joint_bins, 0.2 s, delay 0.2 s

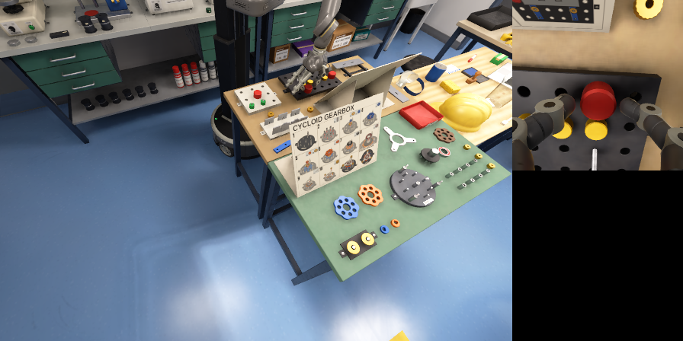R joints -21 56 -41 115 55 42 40, 519 -113 887, 0 0 -100, -45 -89 0, 51, tips 0 -38 176, 30 124 157, 0 36 178, -30 125 157. Torso joints 892. Base. Camera 852 -1098 1588, -29 45 -84, 81 59 4

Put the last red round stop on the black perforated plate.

136 118 125 139 125 126 116 86 128 128 128 128 128 128 128 128 128 128 128 128 128 128 128 128
